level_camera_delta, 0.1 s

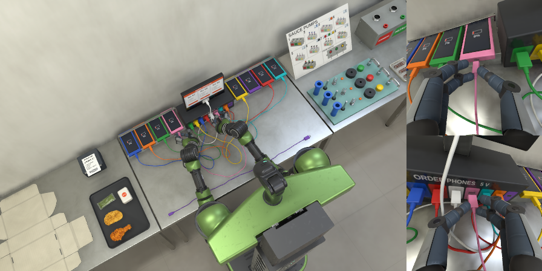R -85 1785 974, -21 51 83, 86 -32 41, 12, tips 0 -15 147, 12 18 146, -12 9 144. L -304 1786 863, -58 50 65, 81 37 44, 9, tips 0 14 146, 12 -18 146, -12 -6 142. Base. Camera 2608, -9 90 43, 100 10 0

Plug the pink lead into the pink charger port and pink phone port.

R499500503500500500488t500516494i500500500m500472482 L499501503500500500491t500486494i500500500m500526482 B500500500
